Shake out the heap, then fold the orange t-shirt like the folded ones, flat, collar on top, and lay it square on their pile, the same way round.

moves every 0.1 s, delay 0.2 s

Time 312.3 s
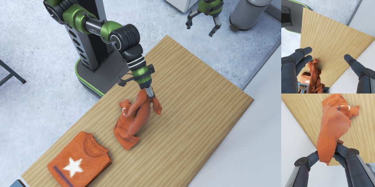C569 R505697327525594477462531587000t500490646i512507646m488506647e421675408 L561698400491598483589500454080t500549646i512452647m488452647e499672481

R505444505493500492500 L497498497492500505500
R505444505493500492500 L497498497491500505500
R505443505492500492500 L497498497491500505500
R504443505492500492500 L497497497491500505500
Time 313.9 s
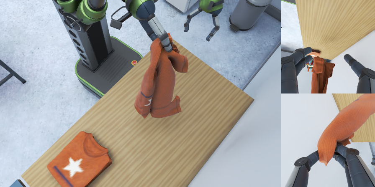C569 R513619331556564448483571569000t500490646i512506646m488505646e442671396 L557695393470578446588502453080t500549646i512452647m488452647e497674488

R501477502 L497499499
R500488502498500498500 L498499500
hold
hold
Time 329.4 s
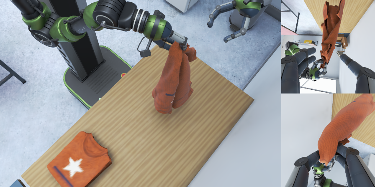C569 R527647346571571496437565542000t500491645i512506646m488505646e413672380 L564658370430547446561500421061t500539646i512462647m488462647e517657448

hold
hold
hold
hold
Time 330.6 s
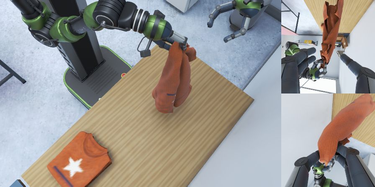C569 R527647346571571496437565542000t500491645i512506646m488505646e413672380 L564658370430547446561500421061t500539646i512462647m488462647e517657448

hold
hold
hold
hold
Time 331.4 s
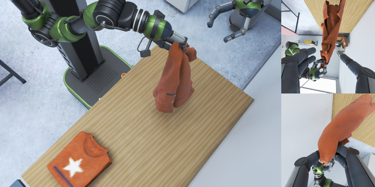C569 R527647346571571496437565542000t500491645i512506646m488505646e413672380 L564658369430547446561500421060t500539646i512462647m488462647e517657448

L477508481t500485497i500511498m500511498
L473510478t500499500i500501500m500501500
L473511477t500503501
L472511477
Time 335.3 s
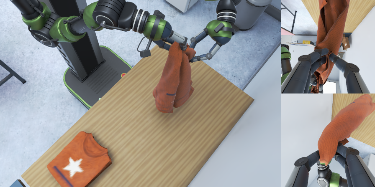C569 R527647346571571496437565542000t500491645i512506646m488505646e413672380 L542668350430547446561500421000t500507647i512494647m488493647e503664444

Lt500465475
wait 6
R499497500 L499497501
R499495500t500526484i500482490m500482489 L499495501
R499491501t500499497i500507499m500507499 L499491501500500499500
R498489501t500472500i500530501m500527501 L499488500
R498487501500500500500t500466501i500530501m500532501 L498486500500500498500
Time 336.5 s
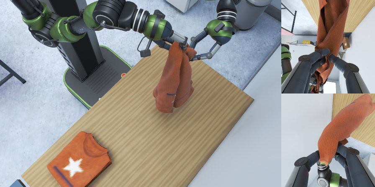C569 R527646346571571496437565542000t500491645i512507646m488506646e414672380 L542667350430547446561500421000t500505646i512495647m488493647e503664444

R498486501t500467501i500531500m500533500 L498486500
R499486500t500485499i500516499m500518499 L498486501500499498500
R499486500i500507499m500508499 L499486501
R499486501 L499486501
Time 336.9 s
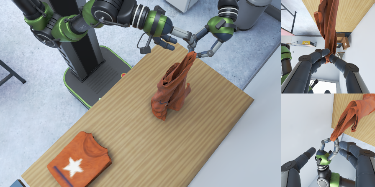C569 R527642346571571496437565542065t500457646i512539647m488539647e416672379 L542663350431549446561499421000t500505646i512495647m488493647e503663443

R499486501t500501500 L499486501500500499500
R499487501 L499486500500500498500
R499486501 L498485500
R498486500 L498486500
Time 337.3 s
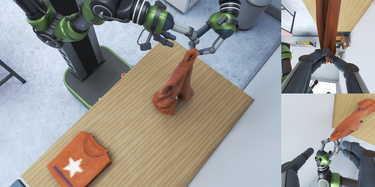C569 R527638346571571496437565542070t500456645i512543646m488543646e419671378 L542659350432549445562498422000t500505646i512495647m488493647e504663443

R498486500 L498486501500500499500
R498486500 L499486501500499498500
R499486501 L499486501
R499488501 L499488501
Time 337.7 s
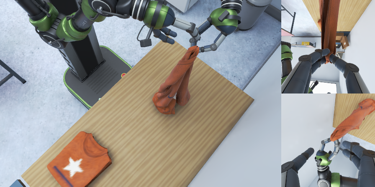C569 R527634346571571496437565542070t500456645i512543646m488543646e422670377 L542655350433551445562497422000t500505646i512495647m488493647e505662442

R498490501 L499490501501500499500
R492490500501502501500 L499490502502499497500
R483488499502504501500 L500490503502497494500
R472486497503506502500 L500487504503495490500
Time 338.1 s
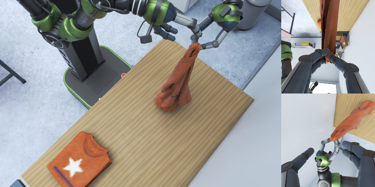C569 R527630346571571496437565542070t500456645i512543646m488543646e425668376 L542651350435552445563496422000t500505646i512495647m488493647e506662441

R463485495504508502500 L500484505505493487500
R458487492506509502500 L500481506505491486500
R458491487507510502500 L499479505505491485500
R461496481508509501500 L498478504504490485500
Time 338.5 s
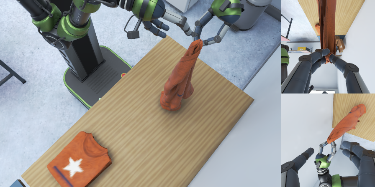C569 R518625345569572493439562549070t500456645i512543646m488543646e426668375 L543647351445561444567492426000t500505646i512495647m488493647e505662440

R465501476509509501500 L497477502504490484500
R467508472512508501500 L497476501503490485500
R468516470514507502500 L496475501503489485500
R469523470516506502500 L496474501502490486500
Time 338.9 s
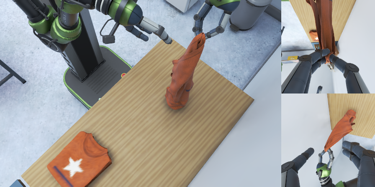C569 R506624338567574493445556561070t500456645i512543646m488543646e423669373 L543640352463572442573483433000t500505646i512496647m488493647e504662439

R470528470517505503500 L496475502501490486500
R471531472518504503500 L496476502500491488500
R473535473518503504500 L497477502500491489500
R475536474518502504500 L497478502500492490500
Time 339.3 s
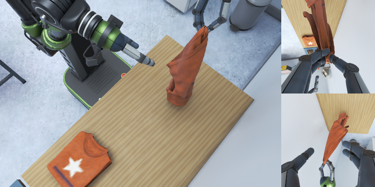C569 R496632328565576503448542574070t500456645i512543646m488543646e416670370 L543632352482578440576472442000t500505646i512496646m488493647e502661435

R476539475518501504500 L498479501499493490500
R477540476518501503500 L498480501499493491500
R478540477517501503500 L498481501498493491500
R482534481515501503500 L498483502499494493500
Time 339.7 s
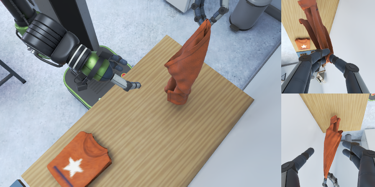C569 R488645319562576518448523582070t500456645i512543646m488543646e409671369 L543625352497579439578463449000t500505646i512496646m488493647e500660432

R486527486511500503500 L498487502499496495500
R492516493507500502500 L499492502499498497500
R496507497 L499496502
hold
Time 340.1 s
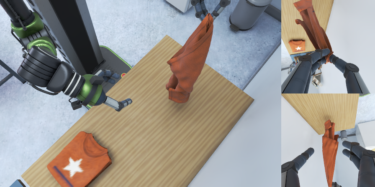C569 R482656313560574530448508585070t500456645i512543646m488543646e405672368 L543620352507578438578456454000t500505646i512496646m488493647e499659429

hold
hold
hold
hold
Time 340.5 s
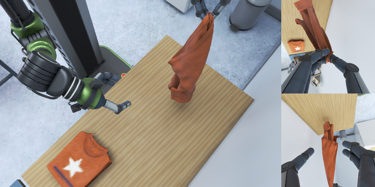C569 R481657313560574531448506585070t500456645i512543646m488543646e405672368 L543620352508578437577455455000t500505646i512496646m488493647e499659429

R500499502 L500499502
hold
hold
hold
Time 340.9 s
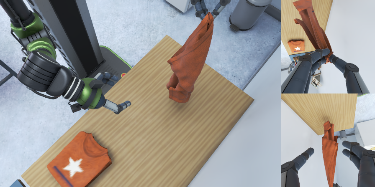C569 R481657313560574531448506585070t500456645i512543646m488543646e405672368 L543620352508578437577455455000t500505646i512496646m488493647e499659429

hold
L499499502
hold
hold
hold
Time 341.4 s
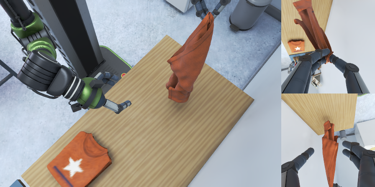C569 R481657313560574531448506585070t500456645i512543646m488543646e405672368 L543620353508578437577455455000t500505646i512496646m488493647e499659429

hold
hold
hold
hold
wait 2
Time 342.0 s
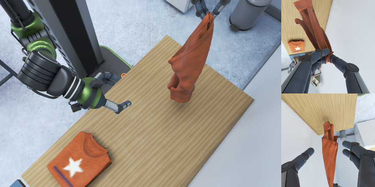C569 R481657313560574531448506585070t500456645i512543646m488543646e405672368 L543620353508578437577455455000t500505646i512496646m488493647e499660429

hold
hold
hold
hold
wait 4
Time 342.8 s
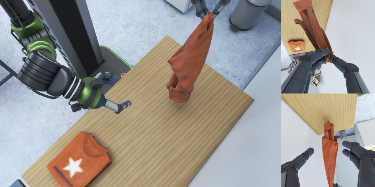C569 R481657313560574531448506585070t500456645i512543646m488543646e405672368 L543620353508578437577455455000t500505646i512496646m488493647e499660429

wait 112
R504495506507504497500t500505500i500495500m500495500 L499500502500497500500
R510490510516508493500 L499500503501495501500
R520484511528514489500i500497500m500498500 L499501504501491501500
R527479509538518486500t500514498i500490499m500490499 L499502504501489502500
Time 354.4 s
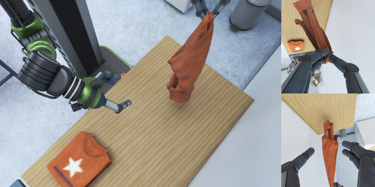C569 R482657314562572533450503587066t500458645i512541646m488541646e405672368 L543620353509578438578456456000t500505645i512496646m488494647e499660429

R531476505544522484500t500505500i500497500m500496500 L498503504501487502500
R532474500547523484500t500497501i500501501m500500501 L498503504501486502500
R530474494549523485500t500493501i500504501m500503501 L498503505501485502500
R528474488550523486500 L498503505501485501500
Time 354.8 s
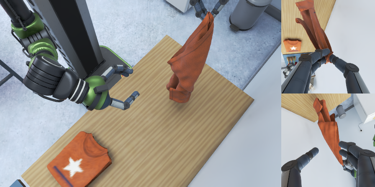C569 R492649316579544543467471590050t500467644i512535646m488535646e406672367 L543621354515579440584458465000t500505645i512496646m488494647e496660428

R525476482550523486500 L499503505501486501500
R523479477550523487500 L498503504500486501500
R519484472550523488500 L499503505500486501500
R517488469551523490500 L499503505499485501500
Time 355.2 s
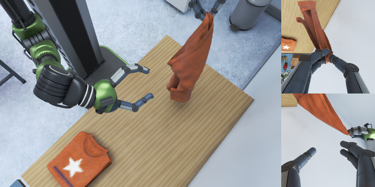C569 R500641313593510536479434572059t500461645i512538647m488537647e407671366 L543622355522579444589459478000t500505645i512496646m488494647e493660426

R514494466552523491500 L499502505499485501500
R512499464552523491500 L498503504499486501500
R509505463552523492500 L498503504498486501500
R507511464552522493500 L498503505498486500500
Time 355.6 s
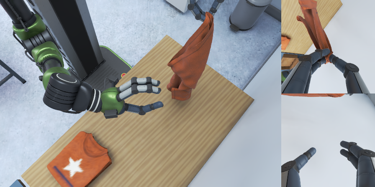C569 R507636302598484508482406528059t500461645i512538647m488537647e408671365 L543623356530580447592461493000t500504645i512496646m488494647e490660425

R505518466553522494500 L498503505498485500500t500467477
R504524468553522494500 L498503505498485500500
R502530471553522495500 L499503505497486500500
R500535475553521496500 L499503505497486500500
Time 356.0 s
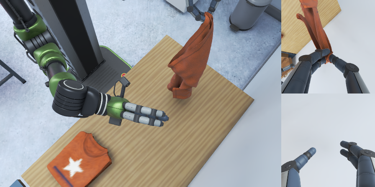C569 R510640287593483467473409469060t500461645i512538647m488537647e409670364 L542625357539579452592461511000t500504645i512496646m488494647e487661424

R499539481554521497500 L499503505497486500500
R499543486554521498500 L498503505497486500500
R499545493554520499500 L498503505496486499500
R498546500554520499500 L498503504495486499500
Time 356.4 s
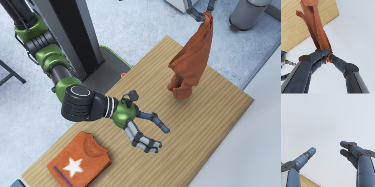C569 R510653277581508442456443430060t500461645i512538647m488537647e410670363 L542626358546577456588462527000t500504645i512496646m488494647e484661424

R498546507555520499500 L499503504495486499500
R498546513555520500500 L499503505495486499500
R499544520555519501500 L499503505495487499500
R500541526555518502500 L499504505495487498500
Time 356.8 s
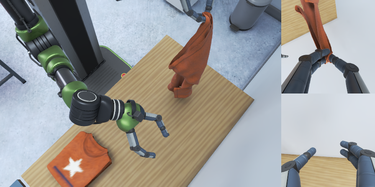C569 R509669277567545441437493422060t500461645i512538647m488537647e412669362 L542627359554574460582463543000t500504645i512496646m488493647e482661423

R501537532556518502500 L499504505495487498500
R502532537556518502500 L498503505494487498500
R503526541556518503500 L498503505494487498500
R504519543556517504500 L499503505493487498500
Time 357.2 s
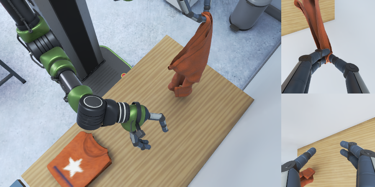C569 R509684285556576468423535447060t500461645i512538647m488537647e413669361 L542629361561571465574465557000t500504645i512496646m488493647e480662423

R506512545556517504500 L499503505493487498500
R507507545557517505500 L499503505493488498500
R509500544557516505500 L499504504493488497500
R510494542555515505500 L499504504493488497500
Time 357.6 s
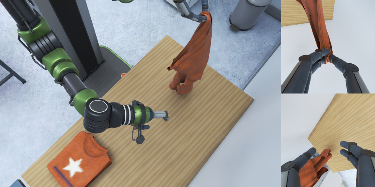C569 R511691300551585511415552494060t500461645i512538647m488537647e415668360 L542630362567567469564468570000t500504645i512496646m488493647e479662423

R510490535547513505500 L499503504494490498500
R508489526537510504500 L499502504495492498500
R505491515523506503500
R502495508512503501500
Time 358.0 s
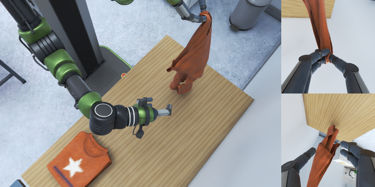C569 R514690313551571548414540533060t500461645i512538647m488537647e416668360 L542631363573563473554471579000t500504645i512496646m488493647e478662424

L499499502499499500500
R500499502
hold
hold
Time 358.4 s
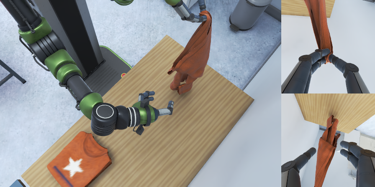C569 R515688317553561559416530545060t500461645i512538647m488537647e416667359 L542631363574562474551473582000t500504645i512496646m488493647e477662424

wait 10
L503499501501499501500
L506500500503498502500
L511500499505497503500
L514501499507495503500
L516501499508494504500i500526485
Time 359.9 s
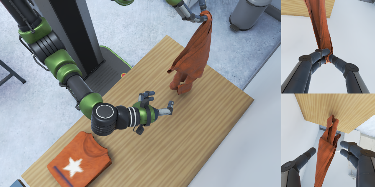C569 R515688317553561559416530545060t500461645i512538647m488537647e416667359 L542631363574563475550473582000t500504645i512496646m488493647e478661423

L516501499509494504500
L516500499509494505500
L516500499509495504500
L516500498509495504500
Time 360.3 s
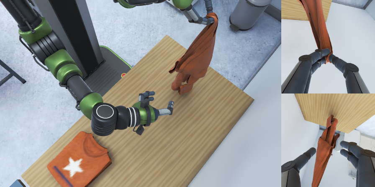C569 R515688317553561559416530545060t500461645i512538647m488537647e416667359 L547632362572568486547467582000t500504645i512496646m488493647e481658418

L517501498509494504500
L517501498509494504500
L517501498509494504500
L517501499509494504500
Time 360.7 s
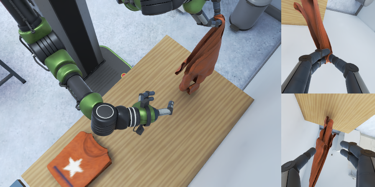C569 R515688317553561559416530545060t500461645i512538647m488537647e416667359 L553633361569572498544461581000t500504645i512496646m488493647e486653413

L516501499509494504500
L514500499508495503500
L510500500506497502500
L506499501504498501500
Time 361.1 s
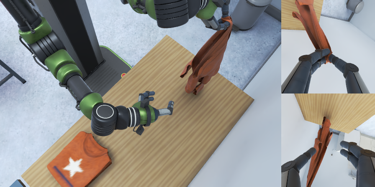C569 R515688317553561559416530545060t500461645i512538647m488537647e416667359 L559633360566575511540454579000t500504645i512496646m488493647e490648408

hold
hold
hold
hold
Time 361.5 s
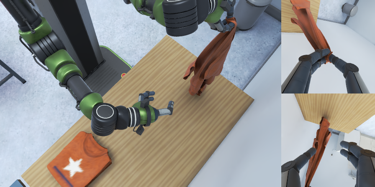C569 R515688317553561559416530545060t500461645i512538647m488537647e416667359 L562634360564575517538450578000t500504645i512496646m488493648e492645406

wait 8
R505500506501502499500
R510501512503504498500
R518504519506506497500
R525505524507507496500
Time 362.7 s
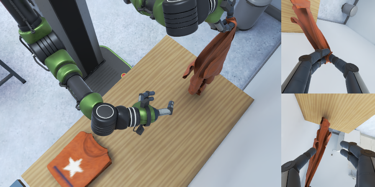C569 R515688317553561559416530545060t500461645i512538647m488537647e416667359 L562634360564575517538450578000t500504645i512496646m488493648e492645406

R529507527508507495500
R531508528508507495500
R532509527508507495500
R533510526508506495500
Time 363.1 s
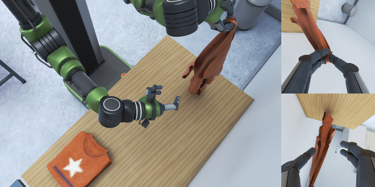C569 R522689322559556559420529552060t500461645i512538647m488537647e416669363 L562634360564575517538450578000t500504645i512496646m488493648e492645406

R533511525508506496500
R533511524507505496500
R533512523506505496500
R533512521505504496500
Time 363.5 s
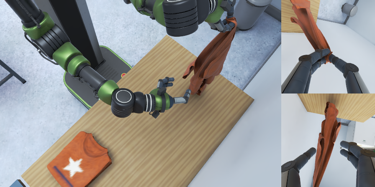C569 R534693332567545559426528561060t500461645i512538647m488538647e418669366 L562634360564575517538450578000t500504645i512496646m488493648e492645406

R529511518505503497500
R522509514
R513505508502501499500
hold
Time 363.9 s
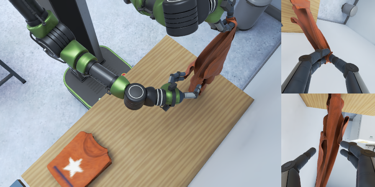C569 R546697339571538559430527567060t500461645i512538647m488537647e423667367 L562634360564575517538450578000t500504645i512496646m488493648e492645406

R501500502
hold
hold
hold
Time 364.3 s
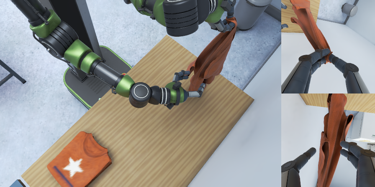C569 R549698340572537559431526568060t500461645i512538647m488538647e426666367 L562634360564575517538450578000t500504645i512496646m488493648e492645406

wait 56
R502500503t500508500i500495500m500495500
R505500504t500510500
R510501507t500505500i500495500m500495500
R513502508t500504500i500495500m500494500
R514504510i500495500
